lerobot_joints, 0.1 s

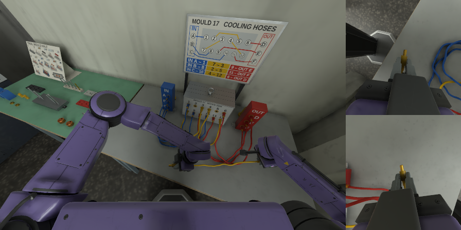R joints 131 118 30 137 -2 123 -107, 302 -453 931, 1 -39 -92, -100 -4 0, 15. L joints 98 -5 65 105 68 102 -13, 285 -18 929, -2 39 -92, 100 5 0, 15. Torso joints 830. Base. Head 0 52. Camera 126 0 1539, 62 0 -79, 0 -100 0
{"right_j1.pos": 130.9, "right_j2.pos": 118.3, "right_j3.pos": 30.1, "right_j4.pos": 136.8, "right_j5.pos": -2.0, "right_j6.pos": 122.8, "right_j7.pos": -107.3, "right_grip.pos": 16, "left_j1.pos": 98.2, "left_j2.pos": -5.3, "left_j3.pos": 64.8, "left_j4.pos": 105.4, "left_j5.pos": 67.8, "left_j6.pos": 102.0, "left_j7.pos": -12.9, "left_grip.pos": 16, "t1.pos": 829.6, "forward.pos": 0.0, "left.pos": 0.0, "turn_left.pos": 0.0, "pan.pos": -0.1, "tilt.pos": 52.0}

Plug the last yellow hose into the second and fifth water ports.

{"right_j1.pos": 130.7, "right_j2.pos": 118.7, "right_j3.pos": 30.4, "right_j4.pos": 136.8, "right_j5.pos": -2.0, "right_j6.pos": 122.6, "right_j7.pos": -107.6, "right_grip.pos": 0, "left_j1.pos": 98.2, "left_j2.pos": -5.5, "left_j3.pos": 64.8, "left_j4.pos": 105.2, "left_j5.pos": 67.9, "left_j6.pos": 102.1, "left_j7.pos": -12.9, "left_grip.pos": 0, "t1.pos": 829.7, "forward.pos": 0.5, "left.pos": 0.0, "turn_left.pos": 2.9, "pan.pos": 0.1, "tilt.pos": 51.9}
